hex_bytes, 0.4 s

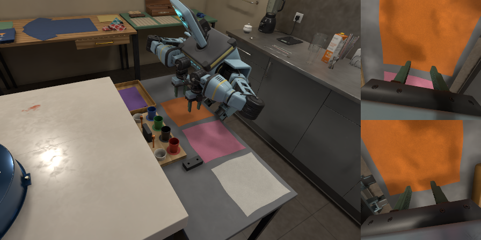R 52 741 1128, 0 100 1, -88 0 -48, 49. L 132 740 981, 0 100 0, 88 0 48, 50. Base. Camera 1604, 5 65 76, 100 -7 0

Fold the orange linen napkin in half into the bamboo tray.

81580798B8008008008E17FE8019868008008008A9800800800
